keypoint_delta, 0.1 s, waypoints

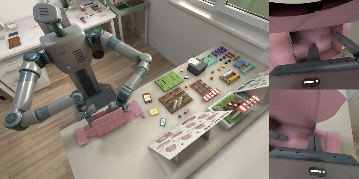R -317 904 352, 30 81 -51, -86 0 -51, 2. L -214 923 440, -44 86 -24, -75 -50 -42, 0. Base. Camera 941, -5 80 60, 100 6 0

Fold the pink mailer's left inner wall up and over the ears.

R500504500504498500497498496 L512439508517512504526512508 B500500500
